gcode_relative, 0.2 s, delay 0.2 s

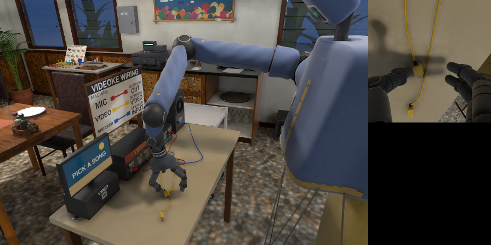R 625 96 39, -19 -6 -98, -93 -31 20, 71, tips 0 -47 175, 15 46 176, -15 46 176. Base. Camera 351 916 747, 22 -88 -42, -97 -23 -3

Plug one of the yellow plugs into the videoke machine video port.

G91 G1 X-6.3 Y-2.3 Z1.2 A0.0 B0.0 C0.0 S70.2
